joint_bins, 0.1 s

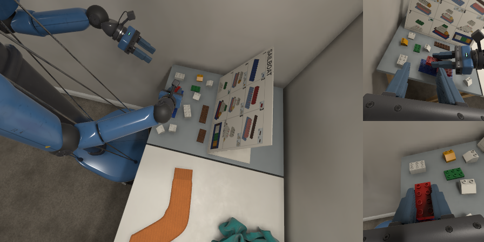R joints -16 -7 95 51 -57 111, 443 44 825, 31 78 -55, 93 -37 0, 30. L joints 0 -45 141 25 -44 157, 340 148 950, 77 -30 -56, -29 -95 12, 50. Torso joints 695. Base. Camera 387 -413 1512, 9 40 -91, 99 -11 5

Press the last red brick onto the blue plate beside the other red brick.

128 127 128 128 128 128 0 128 128 128 128 128 128 135 128 128 128 128
